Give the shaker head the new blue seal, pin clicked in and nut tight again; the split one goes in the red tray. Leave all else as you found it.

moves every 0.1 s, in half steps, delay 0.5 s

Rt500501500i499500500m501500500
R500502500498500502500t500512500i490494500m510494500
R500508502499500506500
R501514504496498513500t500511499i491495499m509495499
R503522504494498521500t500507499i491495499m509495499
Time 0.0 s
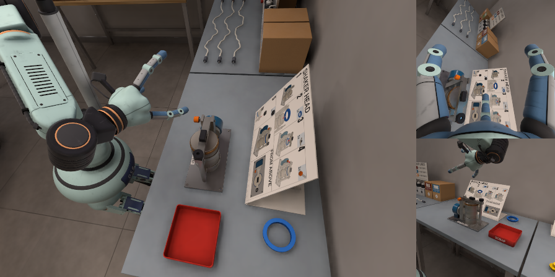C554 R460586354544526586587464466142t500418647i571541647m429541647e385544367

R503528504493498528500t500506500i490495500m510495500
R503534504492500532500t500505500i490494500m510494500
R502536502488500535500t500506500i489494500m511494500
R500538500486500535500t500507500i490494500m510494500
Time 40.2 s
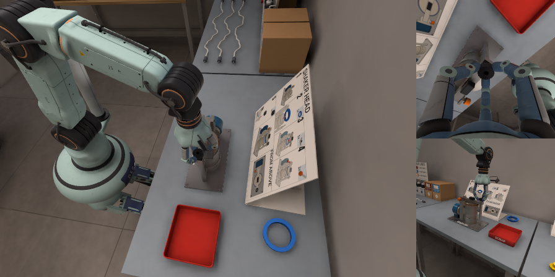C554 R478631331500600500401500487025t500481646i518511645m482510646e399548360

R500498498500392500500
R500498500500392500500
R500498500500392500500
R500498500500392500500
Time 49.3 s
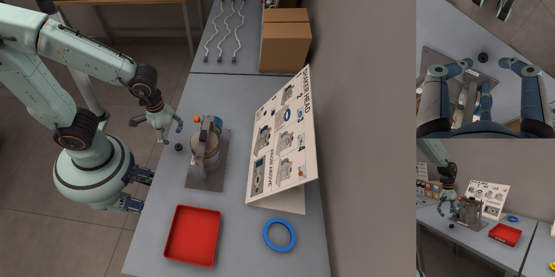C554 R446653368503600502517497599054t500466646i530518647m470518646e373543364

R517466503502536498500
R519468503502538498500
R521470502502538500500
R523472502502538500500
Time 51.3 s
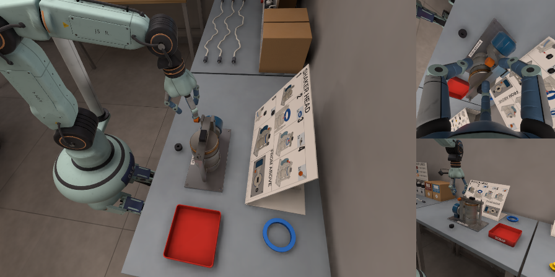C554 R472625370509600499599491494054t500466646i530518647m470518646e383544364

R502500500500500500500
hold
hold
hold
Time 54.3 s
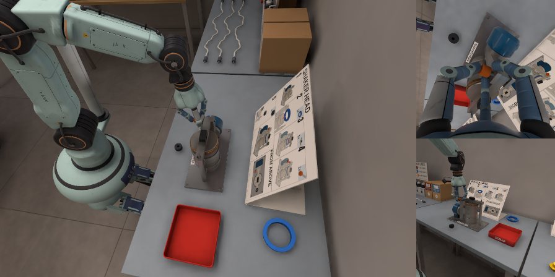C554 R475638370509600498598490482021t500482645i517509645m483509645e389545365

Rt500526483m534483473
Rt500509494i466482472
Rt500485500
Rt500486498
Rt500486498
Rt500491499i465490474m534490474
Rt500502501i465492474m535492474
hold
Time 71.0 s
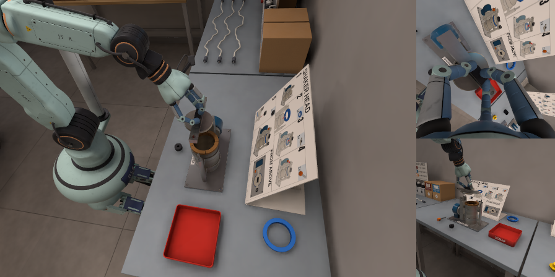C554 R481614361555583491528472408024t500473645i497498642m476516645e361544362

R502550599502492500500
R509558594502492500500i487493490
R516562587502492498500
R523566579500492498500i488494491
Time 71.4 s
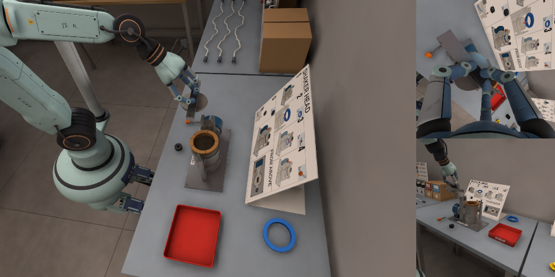C554 R477617383557582493532470410024t500473645i497498641m475515645e365544355

R530572574500490498500
R536576567502490498500
R541578558502492498500i489494493m534469469
R546580551500492498500
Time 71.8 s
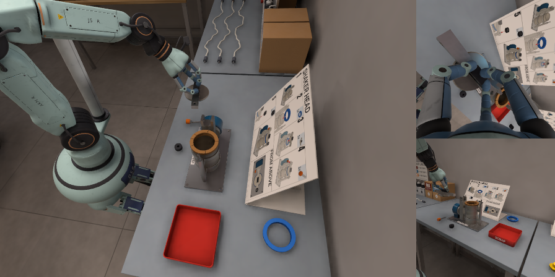C554 R479628404559581497537470412023t500473645i497498642m475515645e380544359

R549580544500492498500i490495494
R545574535502494498500
R537564524502494498500
R525550514
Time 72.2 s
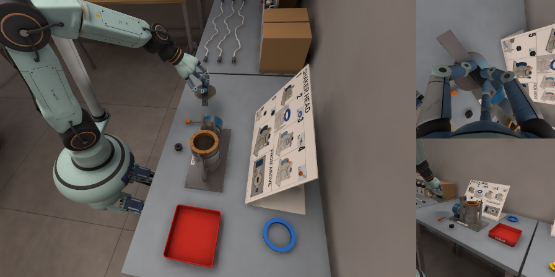C554 R486643420561579501542469415023t500473645i497498642m475516645e397548373

R513536506500498500500
R506522499
R502510498
R500504498
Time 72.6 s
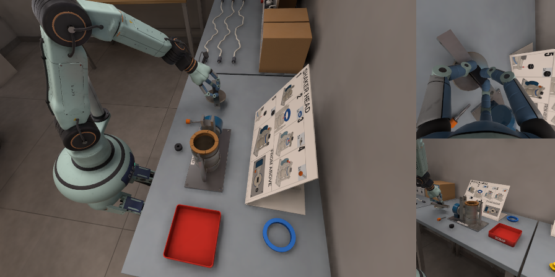C554 R497660429562578504545468417024t500473645i497498642m475515645e411555384

hold
Rt499533480i491495494m534468468
hold
hold
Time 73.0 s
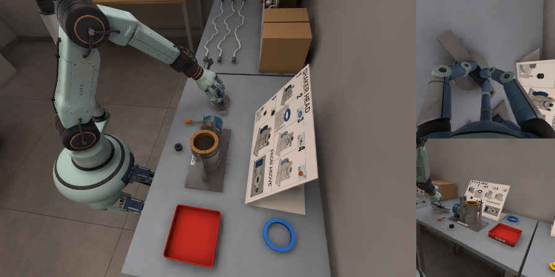C554 R499667431562578504546468417024t500473645i497498642m475515645e415558387

R502504500500500500500t500518492i495498497m522483487
Rt500501500i499500500m501500500
Rt500498500i502501500m498501500
Rt500496500i504502500m496501500
Rt500490500i517510503m491504500
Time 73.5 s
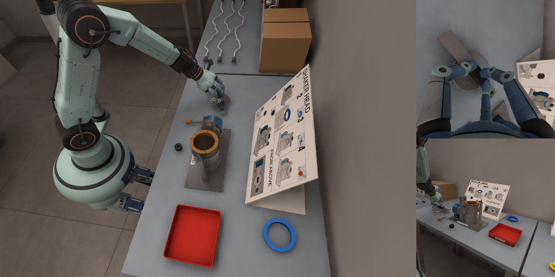C554 R499667431562578504546468417024t500473645i497498642m475515645e415558387

Rt500474500i539523504m478511500
Rt500459499i556533501m471516500
Rt500443495i551530501m458523497
Rt500449493i533519501m459521495
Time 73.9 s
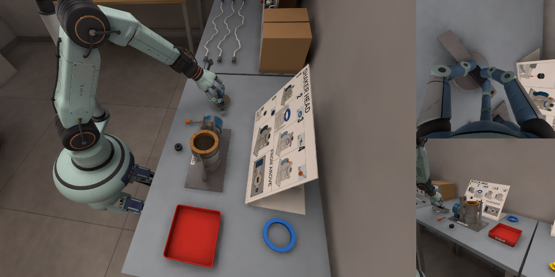C554 R499667431563578505546468417027t500471646i498499641m474517646e415558387

Rt500459491m463516491
Rt500478492m473510490
Rt500511504m500498500
Rt500521508m516491506
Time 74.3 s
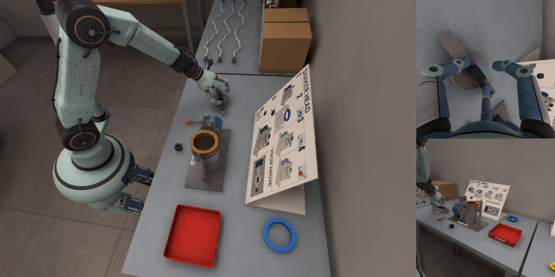C554 R500666431563578505546468417082t500451645i539523646m456528647e414557386

Rt500520507m521488507
R500498500t500511503
Rm510495502
R500494500m507497501
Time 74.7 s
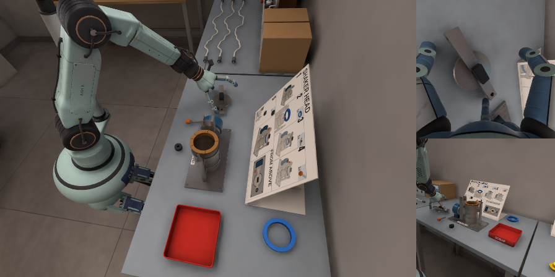C554 R500668431562578504546468417142t500405638i562536647m416548639e415558387

R500488500
R498478498500502500500
R493464493500508500500m501500501
R487446486500514500500m498501500
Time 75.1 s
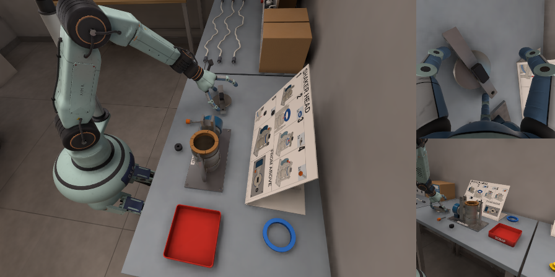C554 R499667431562578504546468417130t500427646i562536647m435537646e415558387

R482434477500520500500
R475428466500526502500m498501500
R474428456500532502500
R474430446500536502500
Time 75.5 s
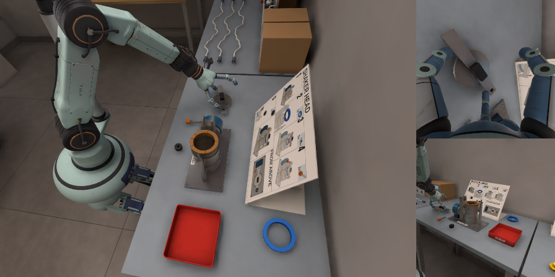C554 R499663430562578504545468417126t500428647i562536647m441535647e412556385

R476434437500536502500
R481440430500536502500
R484444422500538502500
R485450419500536502500
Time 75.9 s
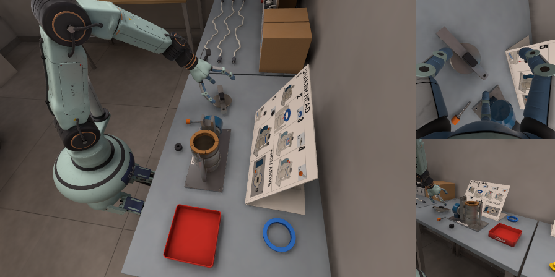C554 R494649424562578494531469410127t500428647i563536647m439536647e403550378

R489454417500536502500
R490460412500538502500
R493464408500538502500
R495468405500536502500
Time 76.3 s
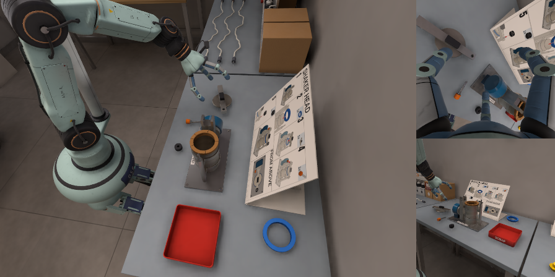C554 R489635409557579479506470405128t500428647i563536647m438536647e394547370

R497474407500536502500
R499478405500538502500
R501484402500538502500
R501492402498536502500
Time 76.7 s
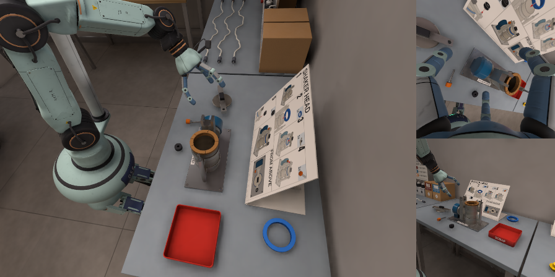C554 R486627393550580467484471405128t500428647i563536647m438536647e390545366

R501502404498536502500
R503512414500534502500
R504518430500528502500
R503518449498522500500
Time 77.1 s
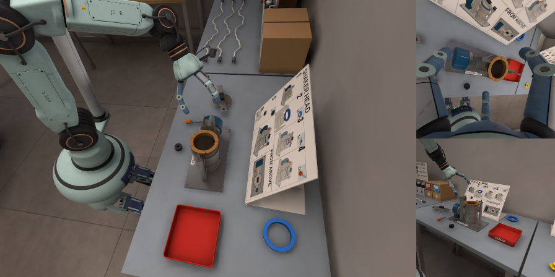C554 R484620370536582456457473414128t500428647i563536647m438536647e386545364

R500518467498514500500
R501512484498508500500
R501506494
hold
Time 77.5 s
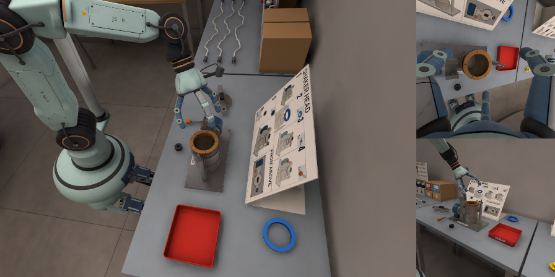C554 R483621351523583449437473427128t500428647i563536647m438536647e389545365

R500502500500500500500
hold
R500500500
hold
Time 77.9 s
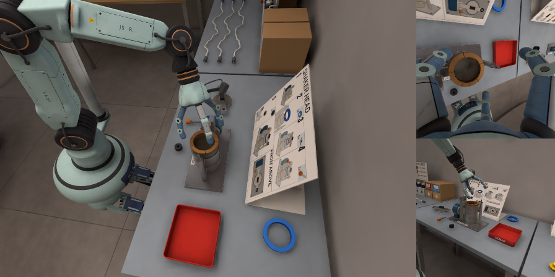C554 R483624344517583447430472434128t500428647i563536647m438536647e392546365

hold
R500508498
R500518498
R500526498
R499532496
R499536496
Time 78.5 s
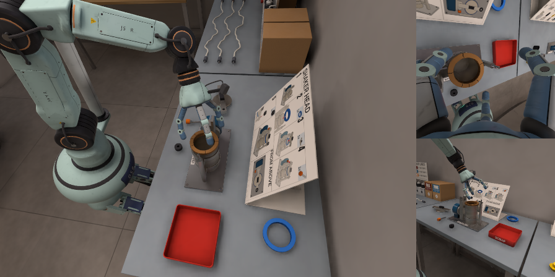C554 R483624344517583447430472434128t500428647i563536647m438536647e392546365

R500536498
R500528500
R500520500
R500512500
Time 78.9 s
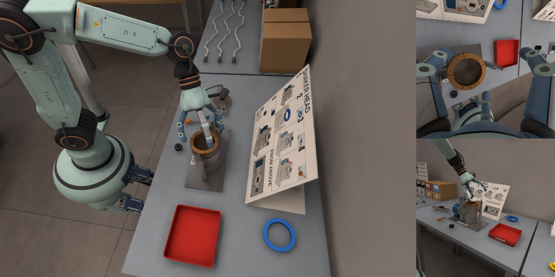C554 R483630344517583447430472434128t500428647i563536647m438536647e393546365

R500506500
hold
hold
hold
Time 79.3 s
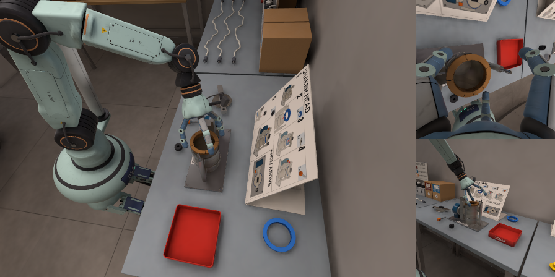C554 R483636343517583447430472434128t500428647i563536647m438536647e396547366

Rt500512500m509494500
hold
Rt500511500m509495500
Rt500506500m507496500
Rt500510499m510494499
Rt500511499m510493499
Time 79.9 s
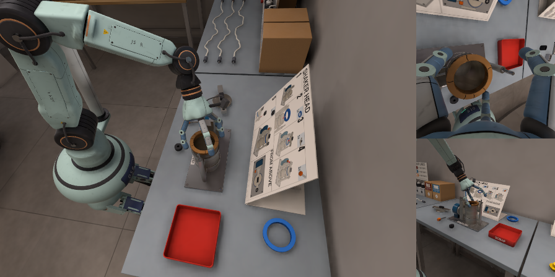C554 R483637343517583447430472434128t500429647i563536647m438536647e396547366

Rt500512498m511491499
Rt500513498m511488499
Rt500515498m510487500
Rm509486501
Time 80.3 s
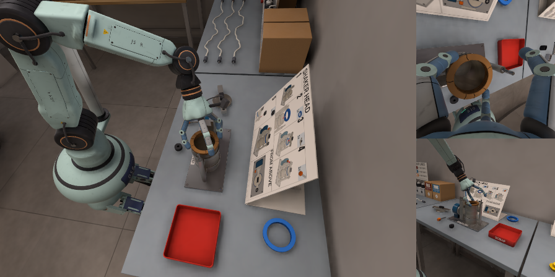C554 R483637343517583447430472434114t500439647i563536647m446532647e396547366

hold
hold
R500498498
R500494498
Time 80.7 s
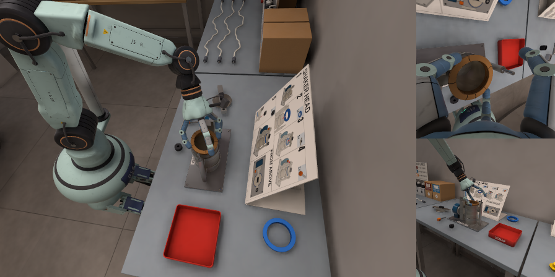C554 R483637344517583447430472434106t500446645i563536647m451530646e396547366

R500486500
R500480500
R500476500
R500476500
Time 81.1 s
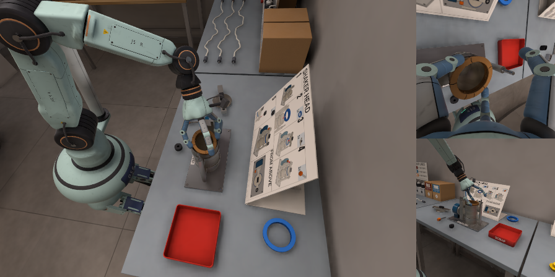C554 R483637344517583447430472434102t500450645i563536647m451526647e396547366

R500480500
R500486500
hold
R500496500
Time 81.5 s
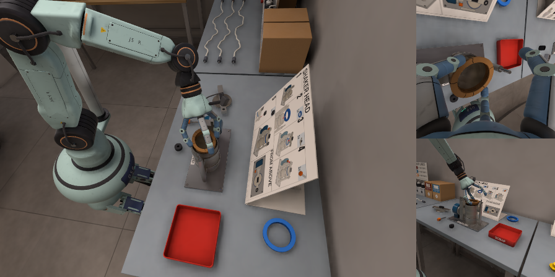C554 R483634343517583447430472434100t500452644i563536647m452525647e394547365

R500498500
hold
hold
R504488499500498500500
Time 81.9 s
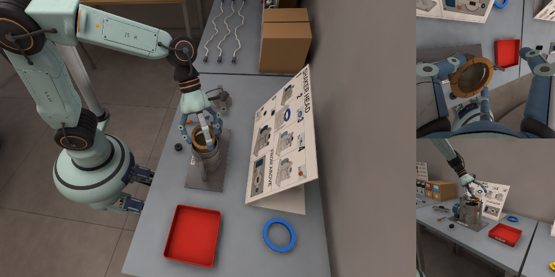C554 R483630343517583447430472434099t500453644i563536647m453524647e393546365

R508472497500494500500
R509452494500488500500
R515434491500484500500
R519418484500480500500
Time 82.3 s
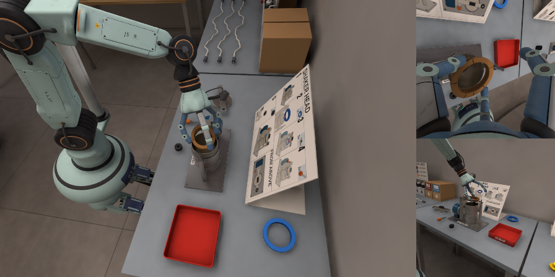C554 R483630343517583447430472434099t500453644i563536647m453524647e393546365

R522406478500478500500
R523404469500476500500
R523410459500476500500
R523424445500476498500
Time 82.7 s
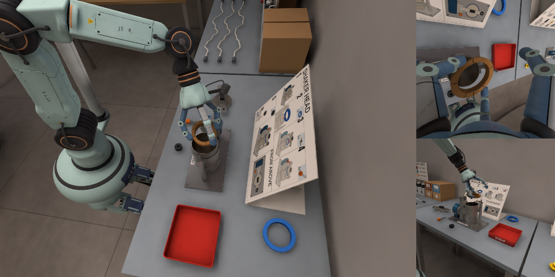C554 R486620342521583448436472428099t500453644i563536647m453524647e390545365

R522442431498476498500
R516468418498476500500
R512494408498476500500
R504522408498476498500
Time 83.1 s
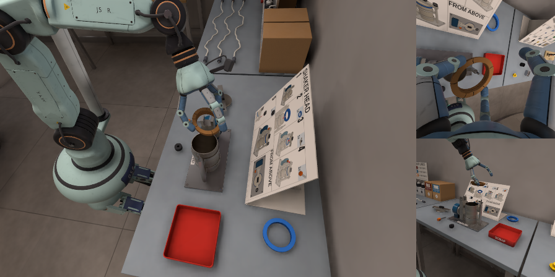C554 R491599336530583454450472418099t500453644i563536647m453524647e386545364

R498542409500476498500
R491560418500476500500
R488574423498476500500
R484580432498476500500
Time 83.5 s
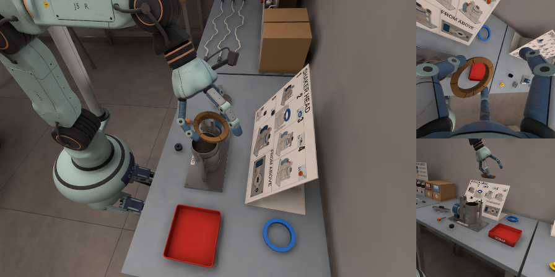C554 R494592319538583460466472410099t500453644i563536647m453524647e387545364

R480586436498476500500
R480588445498476500500
R477592451500476500500
R474596460500476500500
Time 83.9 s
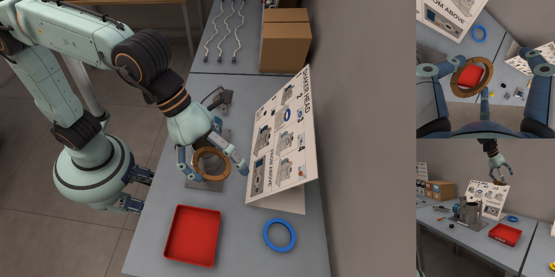C554 R494602303544583467481473406099t500453644i563536647m453524647e389545363

R472598467498474500500
R469598475498474500500
R469596485500476500500
R470586493500480502500
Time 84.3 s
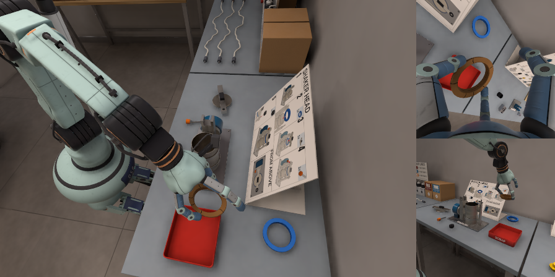C554 R489623289550583476501472404099t500453644i563536647m453524647e395547358

R473572499500482502500
R480550502500486500500
R488530502500492500500
R494514503
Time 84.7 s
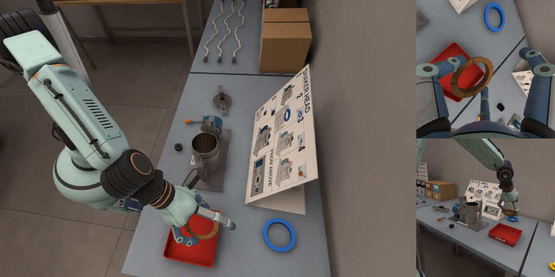C554 R483645284554583486519472406099t500453644i562536647m453524647e401550349

R498506502
R498502500
hold
hold
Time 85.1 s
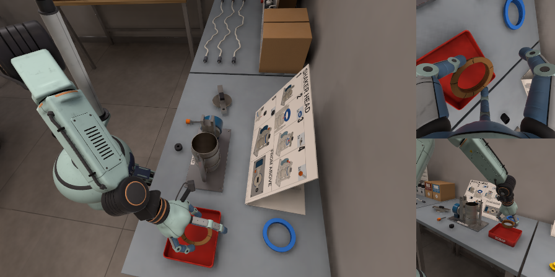C554 R479656284555583492528472408099t500453644i562536647m453524647e403552345

hold
R502504502
R504512501
R504522499
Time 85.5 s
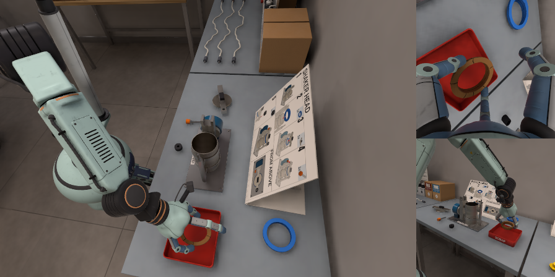C554 R479657284555583492528472408099t500453644i562536647m453524647e404552344

R504528499
R504532501
R502536502
R500534500
R500530500
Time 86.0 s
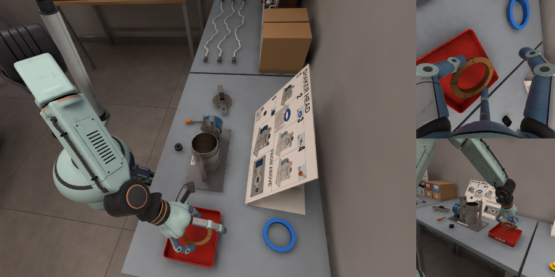C554 R479660284555583492528472408099t500453644i562536647m453524647e405553343

R500522500
R500514500
R498508502
hold
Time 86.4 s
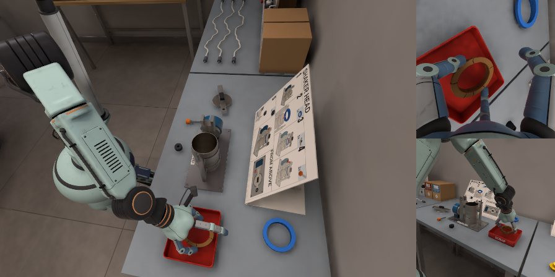C554 R480667284555583492528472408099t500453644i562536647m453524647e409556339

R500502500
hold
hold
R502500500500498500500t500491502m497504500
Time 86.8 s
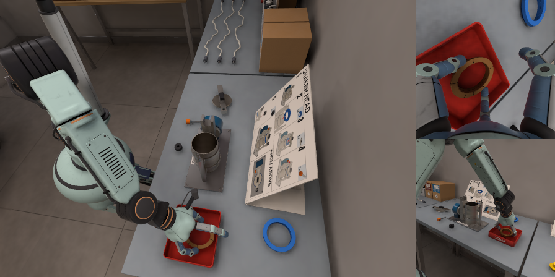C554 R480671284555583492528472408099t500453644i562536647m453524647e410557338

R506498499t500497501m499501500
R506496499500500500500t500500499i501501500
R504496499t500501499i503502500m498500500
R504496499t500498499i505503500m496501500
R504498499t500481501i507504500m485509500
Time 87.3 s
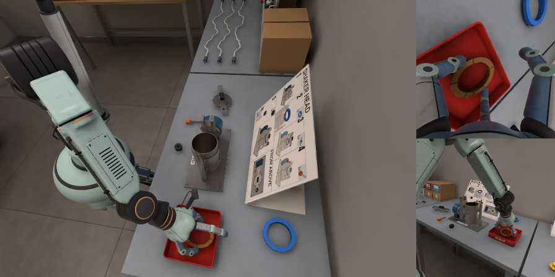C554 R480671284555583492529472408100t500452645i562536647m453524647e410557338

R504498499t500475500m484511499
R504498499t500482501m489508499
R504498499t500494500i499499500m498503499
R504498499t500502501i496497500
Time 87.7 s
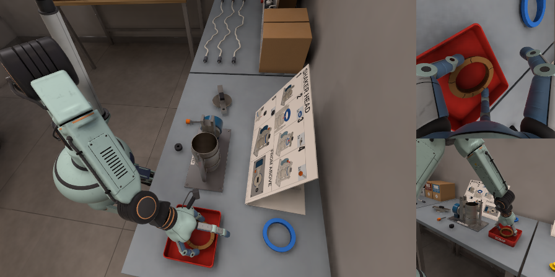C554 R481670284555583492529472408107t500448645i566538647m450527647e410557338

Ri494496500m502500500
R502498500i493496500
R502498500
hold
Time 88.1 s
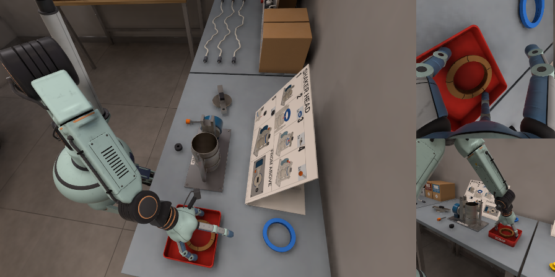C554 R482670284555583492529472408137t500426646i570541647m436536647e411557338

hold
hold
R500492500
R502482500
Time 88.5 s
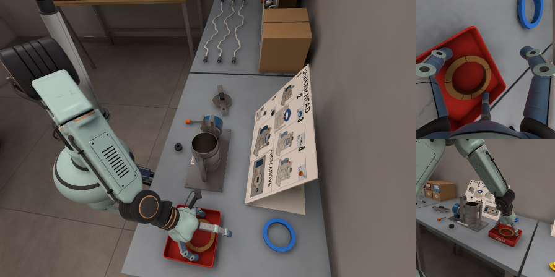C554 R483669284555583492529472408128t500429647i562536647m438536647e411557338

R510472500500496500500
R522464500500492498500
R545460502501488496500
R564462503501482496500
R584470503501476494500
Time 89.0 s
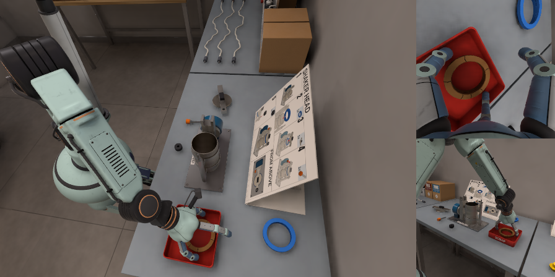C554 R483667284555583492529472408127t500429647i562536647m438536647e410557339

R598480502501472492500
R606486503501470492500
R608490503503470491500
R608496503502470489500
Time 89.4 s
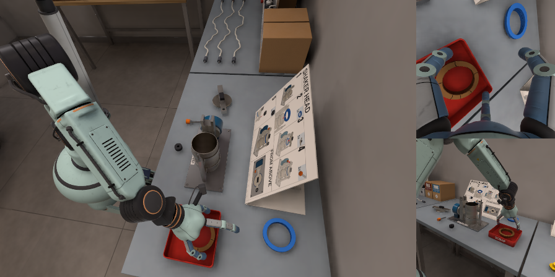C554 R492659284557582498537472411127t500429647i562536647m438536647e411557339

R604500503502472489500
R594504503501474492500
R580508504501478492500
R555508502501484492500
